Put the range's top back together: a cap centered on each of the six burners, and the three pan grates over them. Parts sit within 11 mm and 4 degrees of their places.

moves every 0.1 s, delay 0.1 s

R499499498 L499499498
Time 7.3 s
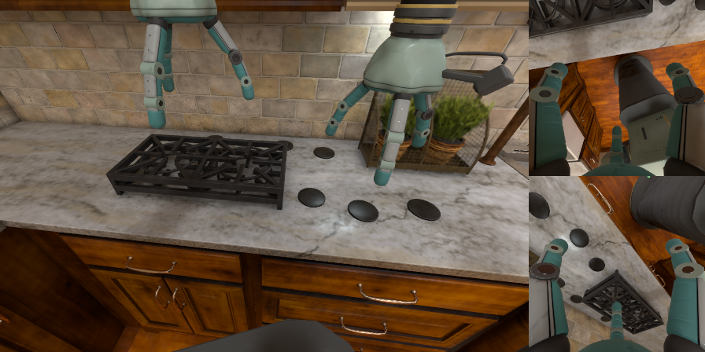C538 R545542326500600500403500477142t500418647i571541647m429541647e604494290 L474524332500600500597500524142t500582647i571459647m429459647e430487281 E486538

E490501
E465503
E431506
E400509
E383511
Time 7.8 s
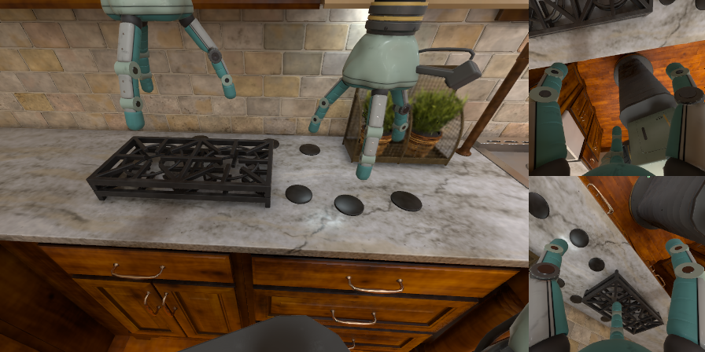C539 R529541332500600500408500462142t500418647i571541647m429541647e593493306 L458523327500600500592500538142t500582647i571459647m429459647e423487270 E477539

E385511
E408508
hold
hold
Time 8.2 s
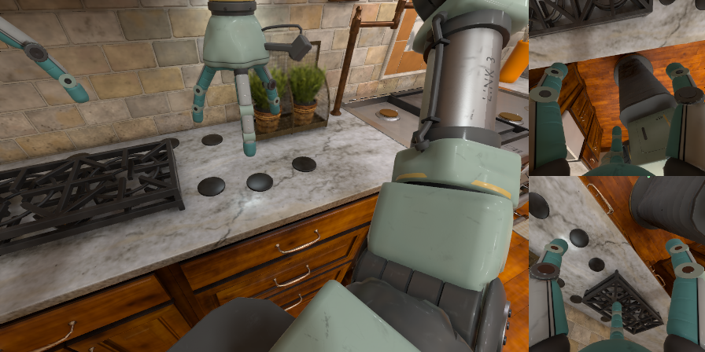C541 R481541335500600500433500426142t500418647i571541647m429541647e551493339 L420522300500600500567500574142t500582647i571459647m429459647e413486233 E452541

hold
hold
hold
hold
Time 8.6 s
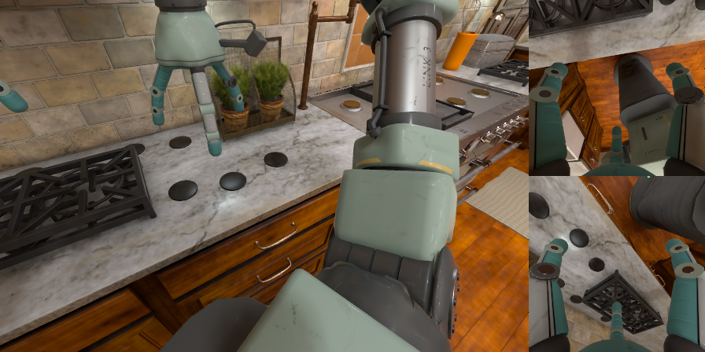C541 R475540334500600500437500422142t500418647i571541647m429541647e544493342 L416522295500600500562500578142t500582647i571459647m429459647e413486228 E449541

hold
R500497499 L500498498
R500493499e498495500 L500494498e500496502
R500486498e498488501 L500487498e500489502
R500478498e498479501 L501478498e500480502
R500470498e498472500 L501470498e502474503
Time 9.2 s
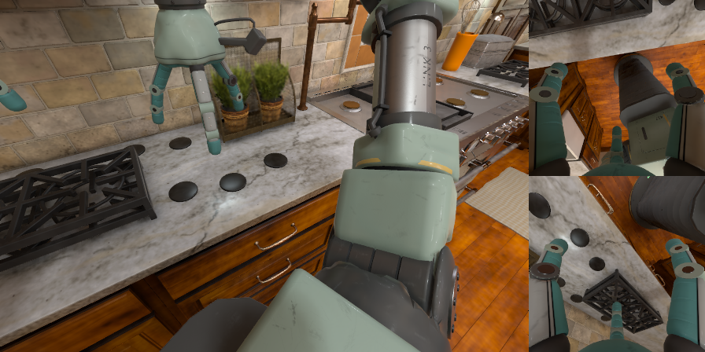C541 R475540334500600500437500422142t500418647i571541647m429541647e544492342 L416522295500600500562500578142t500582647i571459647m429459647e413485228 E449541

R501465498e498469498 L501465498e504471504
R501466498e498470499 L500466498e503472503
R501468498e498471499 L500468498e502472503
R500471498e497472501 L500471498e500473502
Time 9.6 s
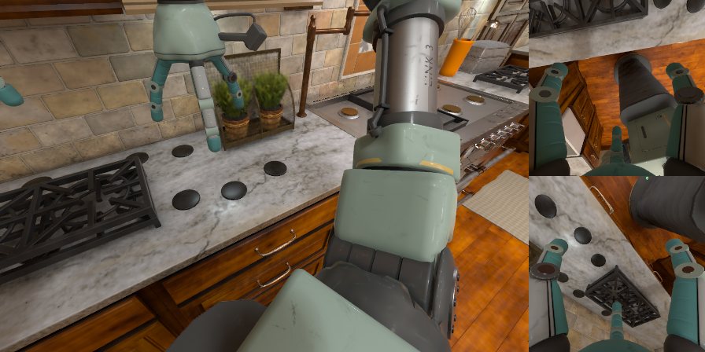C541 R475539334500600500437500422142t500418647i571541647m429541647e544492341 L416520295500600500562500578142t500582647i571459647m429459647e414485229 E449541

R500470498e497472501 L500471498e500473502
R500471498e497472501 L500472498e499473502
R500470498e498472501 L500471498e500473502
R500471498e498472501 L501471498e500473502
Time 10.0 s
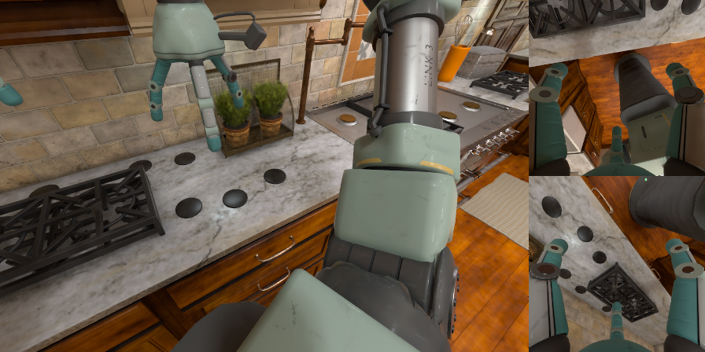C541 R475539334500600500437500422142t500418647i571541647m429541647e544492341 L416521295500600500562500578142t500582647i571459647m429459647e414485229 E449541

R500474498e498474502 L501475498e497475502
R500481498e498479504 L501482498e495480501
hold
hold
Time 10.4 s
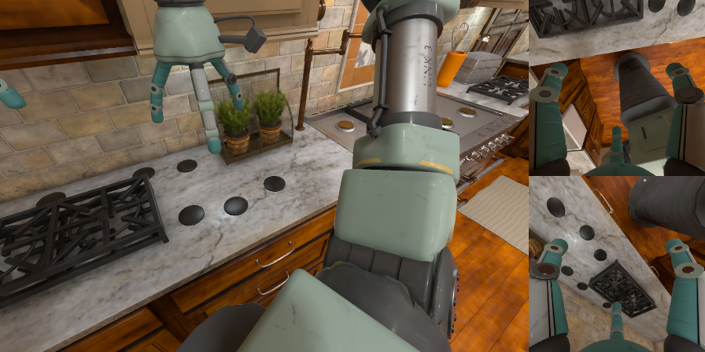C541 R475540334500600500437500422142t500418647i571541647m429541647e544492342 L416522295500600500562500578142t500582647i571459647m429459647e413486228 E449541

hold
hold
hold
R501498498
Rt500502500i498499500m502499500 L500498496t500497500i498501500m502501500
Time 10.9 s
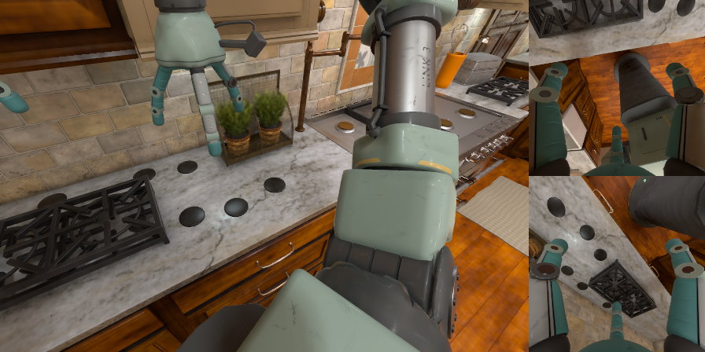C541 R475541334500600500437500422142t500418647i571541647m429541647e544493342 L416523295500600500562500578142t500582647i571459647m429459647e413486228 E449541

Rt500511500i491495500m509495500 L496500483500498500500t500489500i490506500m510506500
Rt500512500i490494500m510494500 L490501466500494500500t500488500i490506500m510506500
Rt500510500i491495500m509495500 L483503447501491500500t500490500i490505500m510506500
Rt500507499i491495499m509495499 L479504433501488500500t500493500i491505500m509505500
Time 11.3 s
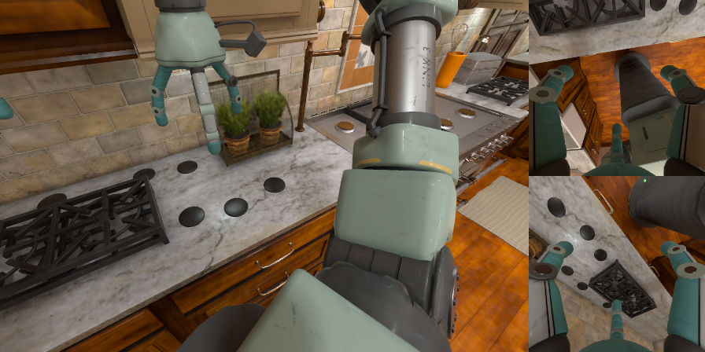C541 R475541334500600499437500422126t500429647i562536647m438536647e544493342 L414523290500600500560500580126t500571647i561465647m439465647e407485220 E449541

Rt500506500i491495500m509495500 L476505425500487500500t500494500i490506500m510505500
Rt500505500i491495500m509495500 L477505423500487500500t500495500i491506500m510505500
Rt500506500i490494500m510494500 L477505424500487500500t500494500i491506500m509506500
Rt500507500i490494500m510494500 L478506425500487500500t500493500i490506500m509506500
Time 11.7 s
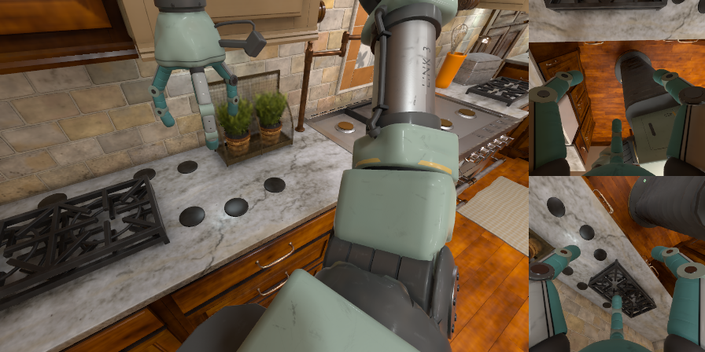C541 R475541334500600500437500422106t500436647i551530647m449530647e545493342 L406525267500600501548499588104t500563647i551471647m450471647e398488197 E449541

Rt500508500i490494500m510494500 L477506425499486500500t500492500i490505500m510506500
Rt500508500i490494500m510494500 L477506425499486500500t500492500i490505500m510506500
Rt500508500i490494500m510494500 L477508425499486500500t500492500i490506500m510506500
Rt500508500i490494500m510494500 L477511425500486500500t500492500i490506500m511506500
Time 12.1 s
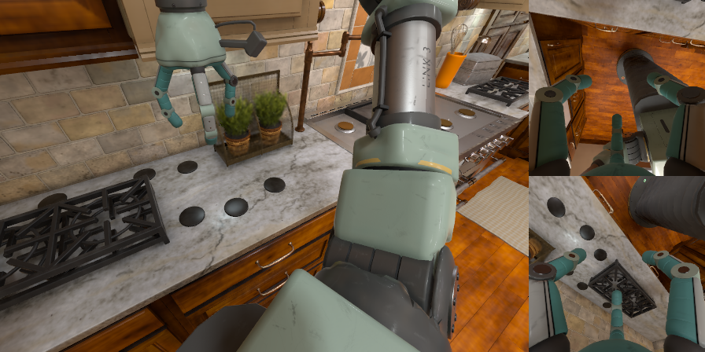C541 R475541334500600500437500422081t500446647i539523647m461523647e545493342 L398527242500600501533500594080t500554647i539477647m461478647e395493173 E449541

Rt500508500i495497500m505497500 L479520428500485500500t500492500i489506500m511506500
Rt500511500i496498500m504498500 L481530433500484500500t500489500i489506500m511506500
Rt500512500 L484544442499483500500t500488500i493504500m505503500
Rt500504499i492495498m508495498 L487556452499483500500t500488500i495503500m505503500
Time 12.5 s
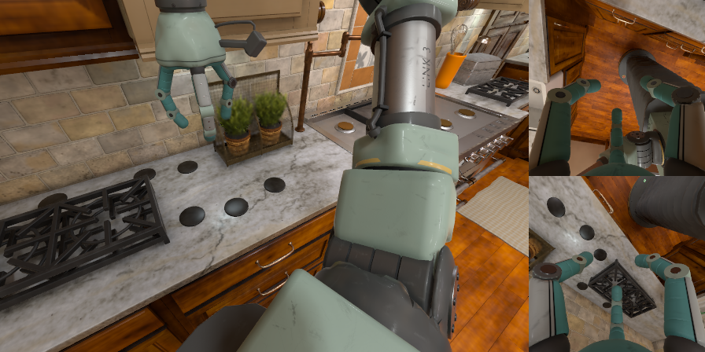C541 R475540334500600500437500422062t500457647i532519647m468519647e545493343 L391535219500600501516499599054t500542647i527484647m473484647e394504151 E449541

Rt500502500i499500500m501500500 L491565464499484500500t500487500i496502500m504502500
Rt500502500 L495571475499484500500t500497499i496503499m504502499
L498574481500484500500t500491497i487508495m514508495
L500575484500484500500t500498499i499501499m502501499
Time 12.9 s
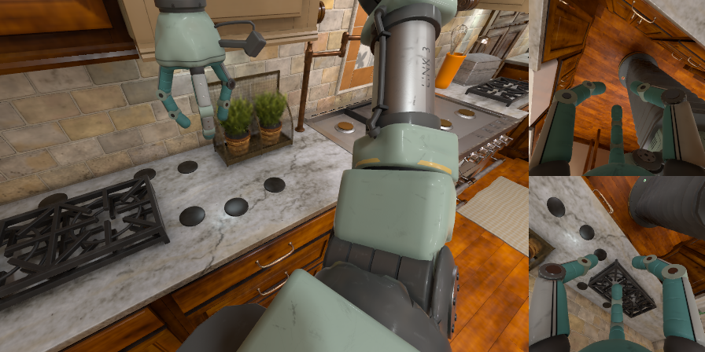C541 R475540335500600500437500422056t500462647i530518647m470518647e545493343 L387557208500600500497500600039t500531647i522487647m478487647e392522140 E449541

Rt500501500i501500500m499500500 L500575485500485500500t500491498i493504497m508504497
L500575485500485500500t500502501i506496502m494497502
L500575485500485500500t500501501i501499501m498499501
L500574486500485500500t500501501i506497502m494497502
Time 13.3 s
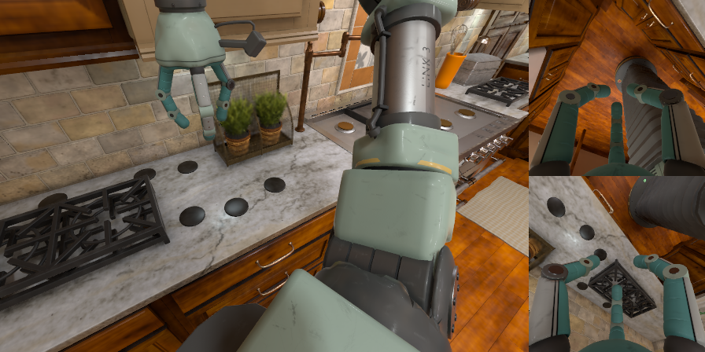C541 R475540334500600500437500422056t500464647i531518647m469518647e545493343 L387582203500600500480500598029t500526645i518490645m482490645e392538133 E449541

L500566487500487500500t500499501i503498501
L500553490501489501500
L501534493501493501500
hold
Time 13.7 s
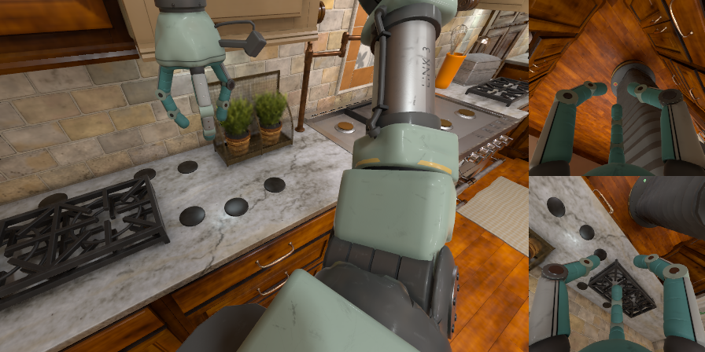C541 R475540335500600500437500422056t500464647i531518647m469518647e545493343 L386604199500600500465500594035t500526647i522487646m478488646e395547128 E449541

L501505498
hold
L501499500
hold
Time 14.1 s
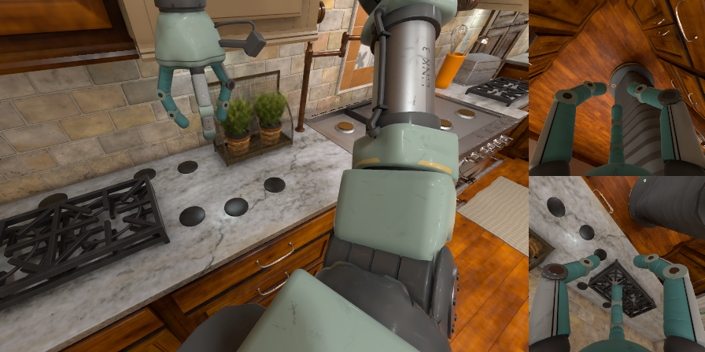C541 R475540335500600500437500422056t500464647i531518647m469518647e544493343 L386607198500600501464499593035t500526647i522487646m478487646e395548128 E449541

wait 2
R503498499 L502497500
hold
L502497500
hold
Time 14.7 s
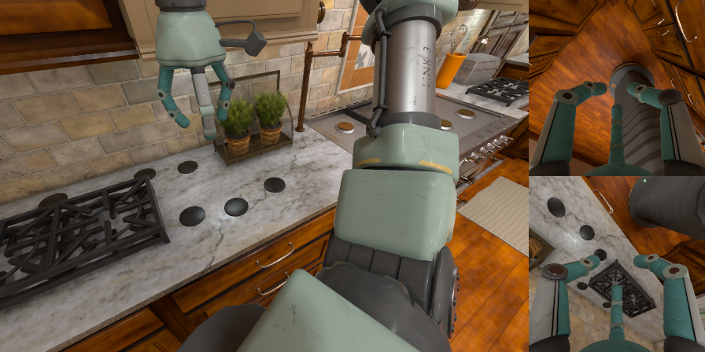C541 R476540334500600500437500422056t500464647i531518647m469518647e545493343 L386606198500600501464499593035t500526647i522487646m478487646e395547128 E449541

hold
E505501
E526501
E559500
E592500
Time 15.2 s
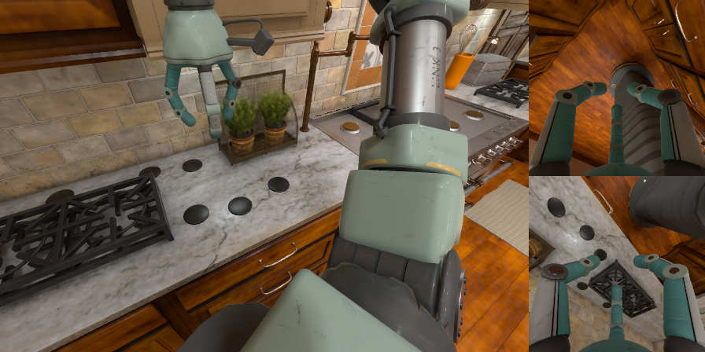C541 R484540336500600500431500427056t500464647i531518647m469518647e554493339 L384606207500600501471499596035t500526647i522487646m478487646e388547137 E453541

E614500
E616500
L501498499 E598500
E564500
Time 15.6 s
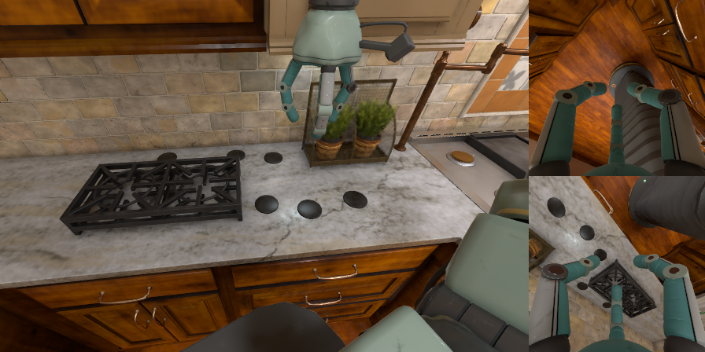C541 R532540332500600500406500465056t500464647i531518647m469518647e596493304 L386606260500600501516499599035t500526647i522487646m478487646e358547195 E479541

hold
hold
hold
hold
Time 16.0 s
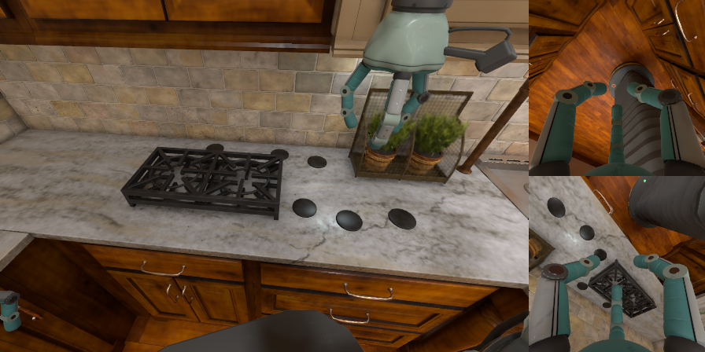C541 R544540328500600500403500476056t500464647i531518647m469518647e604493292 L391606273500600501528499596035t500526647i522487646m478487646e355547212 E486541

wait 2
B499500499
B494498491
B484494476
B472491458
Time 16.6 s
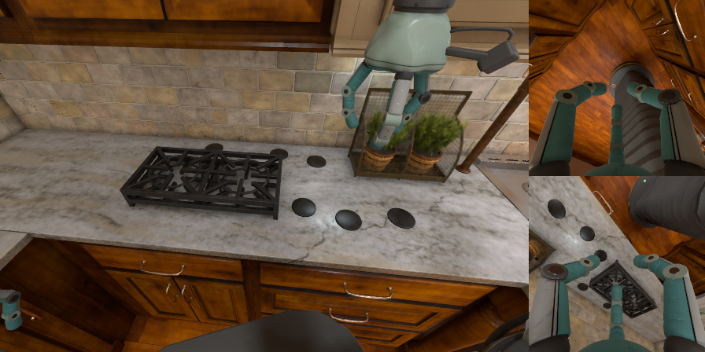C542 R544540327501600499403500476056t500464647i531518647m469518647e606492291 L391607272501600500528500596035t500526647i522487646m478487646e357547210 E486541

B462488443
B455486433
B452485428
B452486429
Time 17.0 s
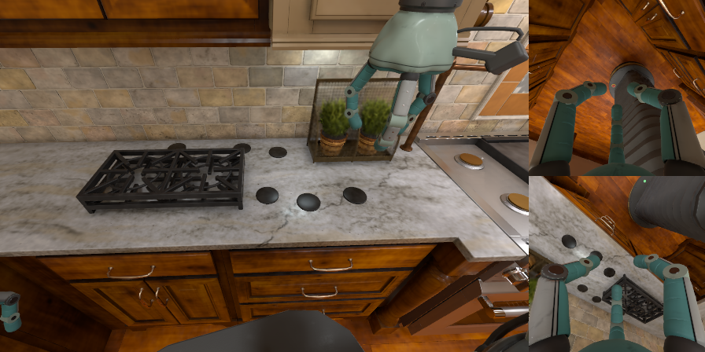C541 R545540327500600500403499476056t500464647i531518647m469518647e605493291 L391606272500600501528499596035t500526647i522487646m478487646e355548211 E486541

B457487435
B465489447
B476492462
B487496480
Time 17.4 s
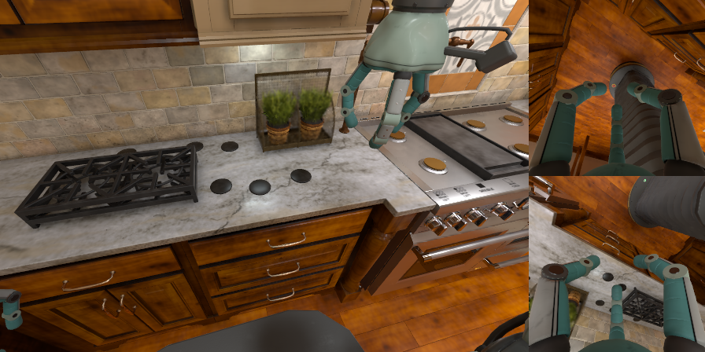C541 R544540328499600500403499476056t500464647i531518647m469518647e602493295 L390606274500600501527499596035t500526647i522487646m478487646e354547214 E486541

hold
hold
hold
R501498498
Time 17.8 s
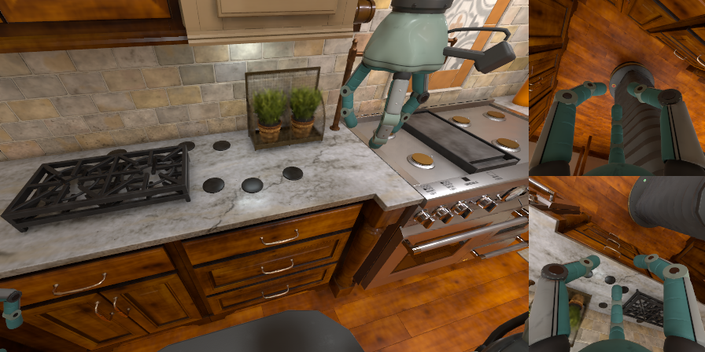C541 R544540328500600499403500476056t500464647i531518647m469518647e604493292 L391606273500600500528500596035t500526647i522487646m478487646e356547212 E486541

hold
hold
hold
hold
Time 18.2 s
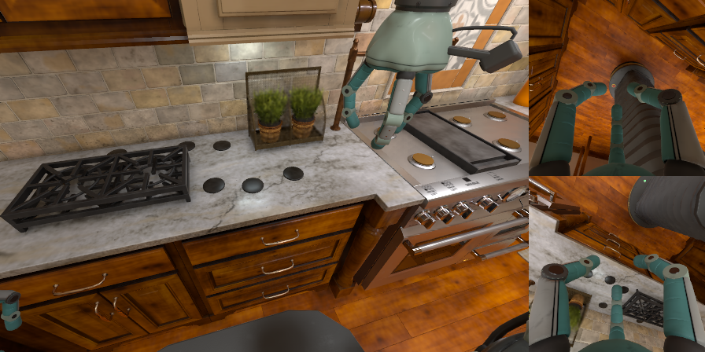C541 R544540327500600500403500476056t500464647i531518647m469518647e604493293 L391606273500600501528499596035t500526647i522487646m478487646e355547212 E486541

hold
hold
hold
hold
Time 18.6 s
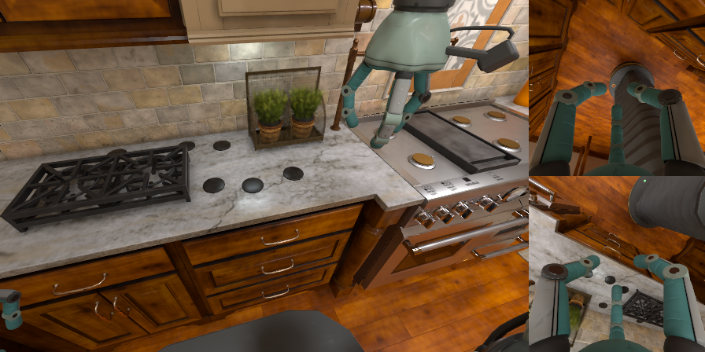C541 R544540328500600500403500476056t500464647i531518647m469518647e604492292 L391606273500600501528499596035t500526647i522487646m478487646e356547211 E486541

hold
hold
R501500500500498501500
R501502501500496502500
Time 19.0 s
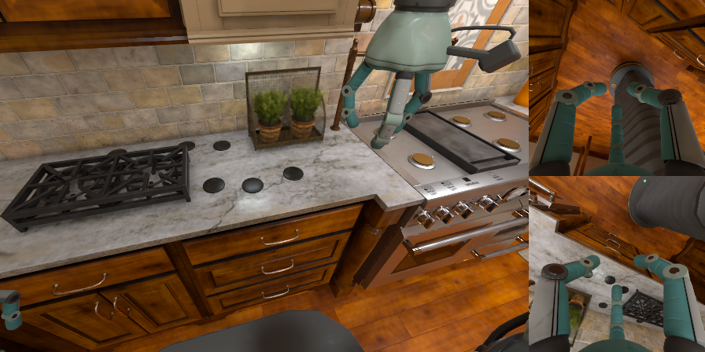C541 R544540328500600500403500475056t500464647i531518647m469518647e604493293 L391606273500600501528499596035t500526647i522487646m478487646e355547212 E486541

R501503502500493504500e503502499
R501505501501491505500
R501506502501488507500e507503496
R500507502502485509500e509505496
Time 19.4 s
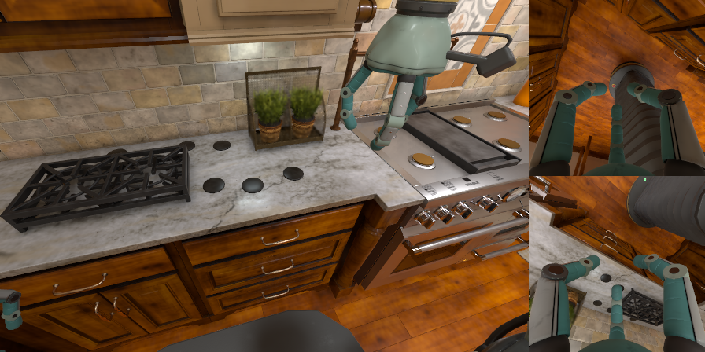C541 R544542328495600500406495466056t500464647i531518647m469518647e606494292 L391606273500600501528499596035t500526647i522487646m478487646e355547212 E486541

R499508503502483511500e511506494
R498509504504481512500e513509494
R497510505505479514500e514510493
R496510505507477516500e516512492
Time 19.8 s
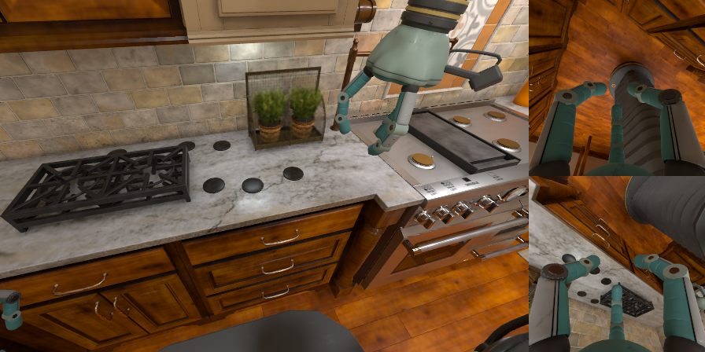C541 R543545330482598501416485447056t500464647i531518647m469518647e611496289 L391606273500600501528499596035t500526647i522487646m478487646e355547212 E486541

R494510505508476518500e518514492
R492509506510475520500e519516491
R490508507513475522500e520518491
R489506509516476524500e521520490
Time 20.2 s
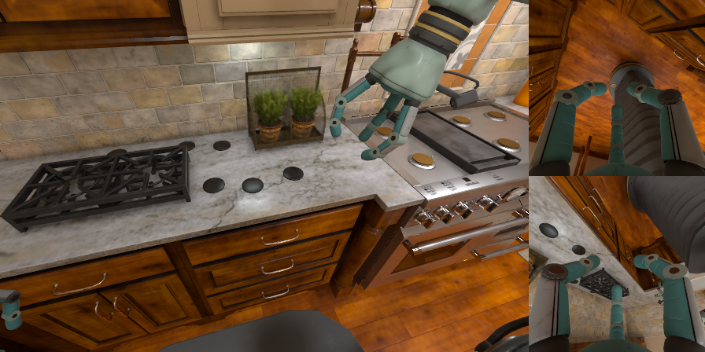C541 R539548333460592503439476424056t500464647i531518647m469518647e617501286 L391606273500600501528499596035t500526647i522487646m478487646e355547212 E486541

R489504510519477525500e522522489
R489502512522480526500e522523489
R490499514526482526500e521526490
R491497516528486526500e521528490
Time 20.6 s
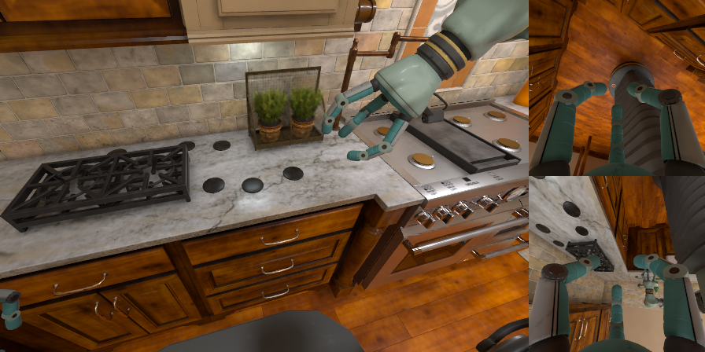C541 R534549337434575509467482407056t500464647i531518647m469518647e624509282 L391606273500600501528499596035t500526647i522487646m478487646e355547212 E486541

R494495519531490526500e520530490
R497493523533494524500e519530490
R502493526534499522500e518532491
R507494529534504519500e516534493
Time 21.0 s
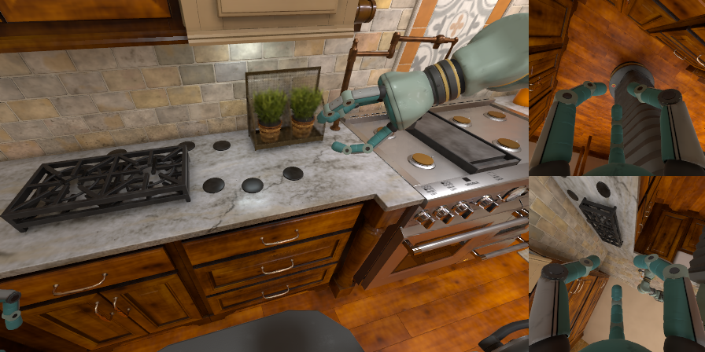C541 R532547345415547525477510403056t500464647i531518647m469518647e630519279 L391606273500600501528499596035t500526647i522487646m478487646e355547212 E486541

R512497530534509516500e515536493
R517501532533513512500e514537494
R522507532531517508500e512537495
R526513532528521504500e510537496
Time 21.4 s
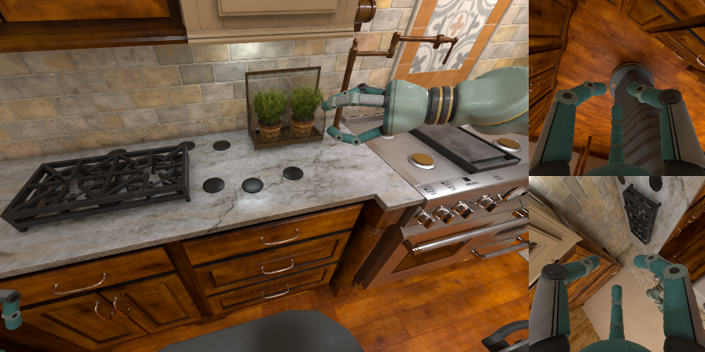C541 R537546356414520548462539416056t500464647i531518647m469518647e635531276 L391606273500600501528499596035t500526647i522487646m478487646e355547212 E486541

R529520530525523499500e508536497
R531528528521525494500e506539499
R532534524517525490500
R532541520513525486500e503537500
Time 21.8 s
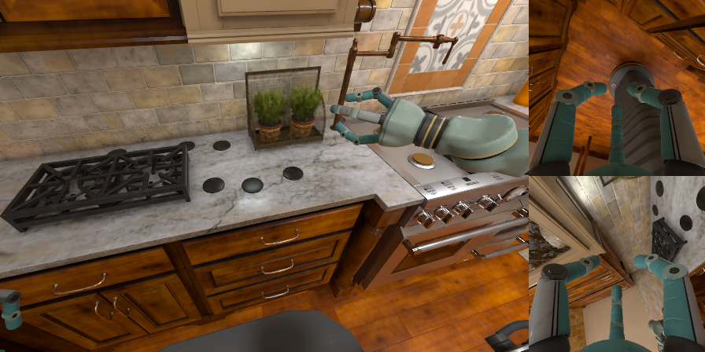C541 R547554367431507572445560442056t500464647i531518647m469518647e638543276 L391606273500600501528499596035t500526647i522487646m478487646e355547212 E486541

R530547514509523482500e501534501
R527551509505521479500e501534502
R524553503502518476500e498533502
R520554498499515475500e497532503
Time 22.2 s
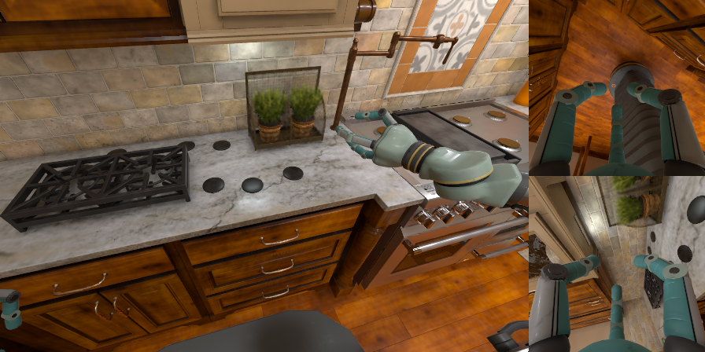C541 R556571372453513587448576461056t500464647i531518647m469518647e638554276 L391606273500600501528499596035t500526647i522487646m478487646e355547212 E486541

R517555494496512474500e497530503
R514553491495510474500e496529504
R510550488493507474500
R507547485493504475500
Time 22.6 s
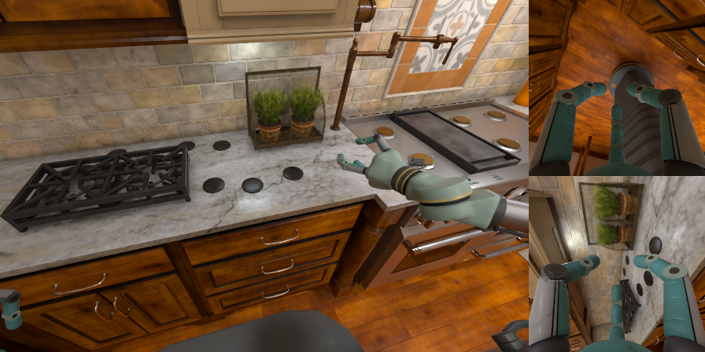C541 R562589370470529591468587462056t500464647i531518647m469518647e637563277 L391606273500600501528499596035t500526647i522487646m478487646e355547212 E486541

R505542484492502476500
R503538484492500478500
R502533484492499480500
R501528485493498483500
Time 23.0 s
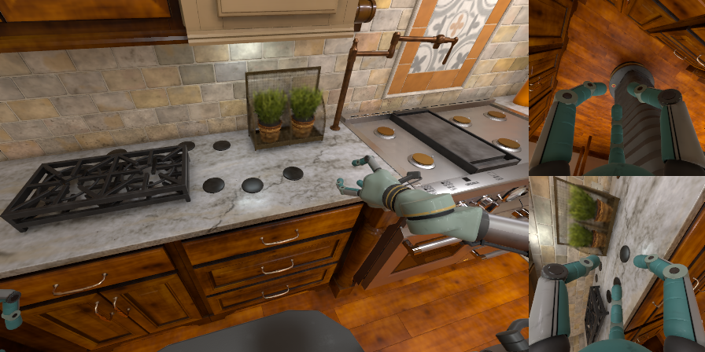C541 R563603365481544588490588454056t500464647i531518647m469518647e635570278 L391606273500600501528499596035t500526647i522487646m478487646e355547212 E486541

R501523486494498485500
R500518488495498488500
R500514490496498490500
R500508493
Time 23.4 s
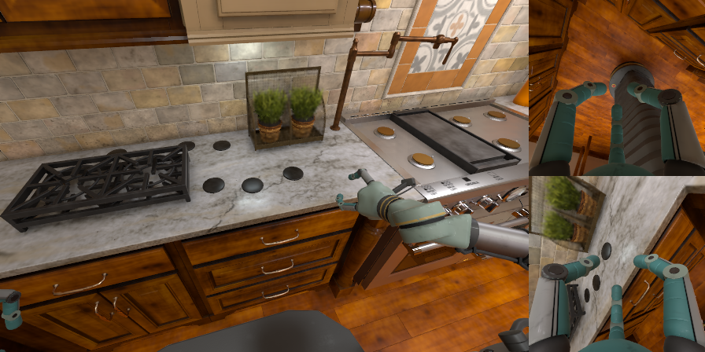C541 R563611361486552585505586449056t500464647i531518647m469518647e634573279 L391606273500600501528499596035t500526647i522487646m478487646e355547212 E486541

R500505496499499496500
hold
hold
hold
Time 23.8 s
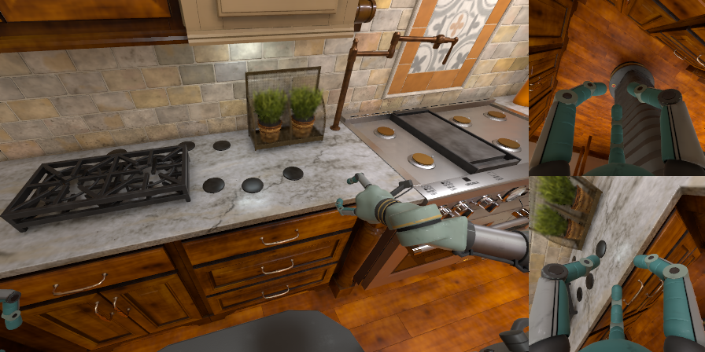C541 R563612360487553584509585448056t500464647i531518647m469518647e634574280 L391606273500600501528499596035t500526647i522487646m478487646e355547212 E486541

R486501506499498500500
R469505515499496500500
R450509524499494500500
R440511529499493500500
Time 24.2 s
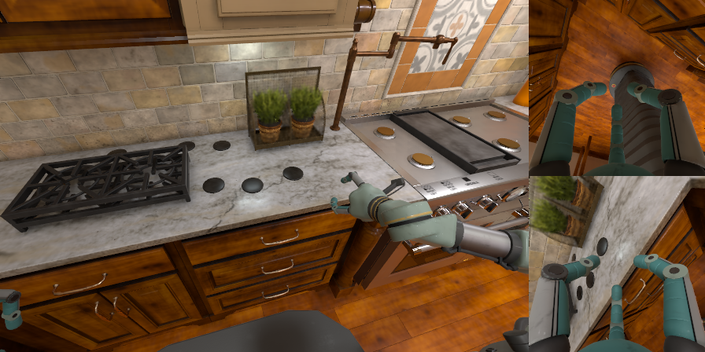C541 R555614365484554583510584447056t500464647i531518647m469518647e628584285 L391606273500600501528499596035t500526647i522487646m478487646e355547212 E486541

R434511531499492500500
R432511532499491500500
R432511531499491500500
R432511531499491500500
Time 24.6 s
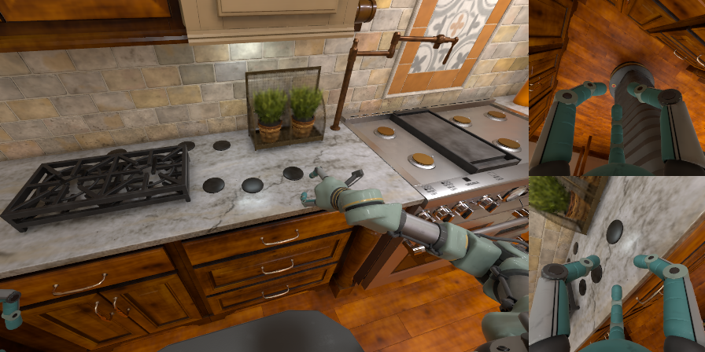C541 R534618375477555580516584447056t500464647i531518647m469518647e610599298 L391606273500600501528499596035t500526647i522487646m478487646e355547212 E486541

R433511531499492500500e439522535
R433511532499492500500e438516533
R434512532499492500500e439511530
R436512531499491500500e441505528
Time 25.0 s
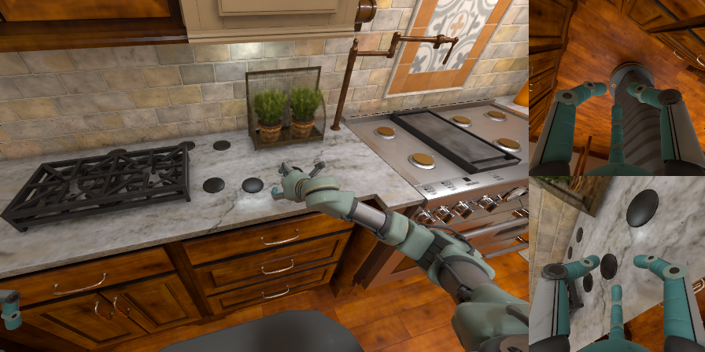C541 R511623386469556577521583448056t500464647i531518647m469518647e590605310 L391606273500600501528499596035t500526647i522487646m478487646e355547211 E486541

R444510526499492500500
R456507521499494500500
R474503512
hold
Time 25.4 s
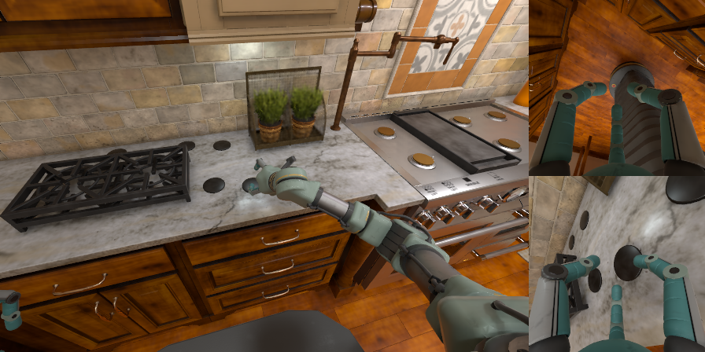C541 R494626394464558573525582448056t500464647i531518647m469518647e576605316 L391606273500600501528499596035t500526647i522487646m478487646e356547211 E486541

R498499500
hold
R501499499
hold
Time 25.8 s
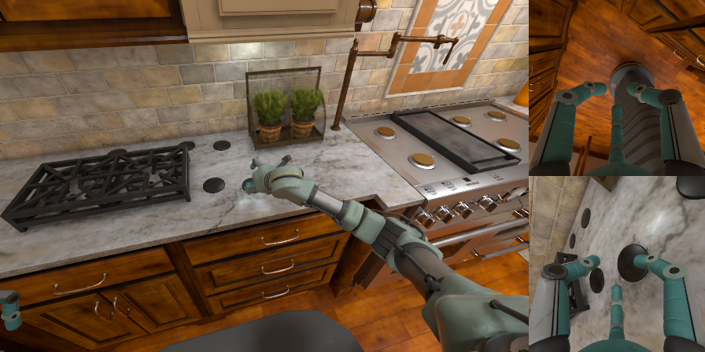C541 R493626394464557573525582448056t500464647i531518647m469518647e575605316 L391606273500600501528499596035t500526647i522487646m478487646e356547211 E486541

R498501506
R493504517
R487507528
R482509536
